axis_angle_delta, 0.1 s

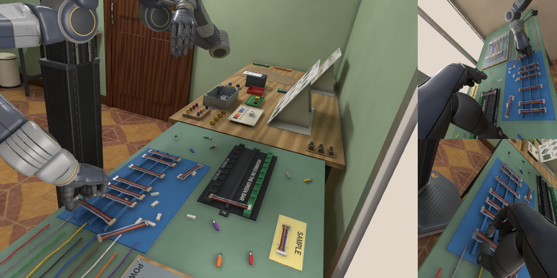R 244 -389 31, 0 2 -100, 4 100 2, 3, tips 19 34 106, 19 58 108, 6 45 63, -10 43 56, -22 42 51. L 249 39 319, 10 -24 -97, -37 89 -26, 96, tips 15 12 123, 21 -106 124, 4 -106 125, -13 -107 122, -28 -104 102. Base. Camera 633 -815 490, -24 87 -44, 94 33 12

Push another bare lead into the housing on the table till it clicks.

right position: 0.3 0.3 1.9; rotation: 0.72 -0.17 0.67 0.1; gripper: 0.0; thumb: 0.1 0.8 -0.4; index: 0.1 -0.8 -0.4; middle: 0.0 -0.1 0.1; ring: 0.0 0.0 0.0; little: 0.1 -0.1 0.1
left position: 0.0 0.0 0.0; rotation: -1.00 0.03 0.03 0.1
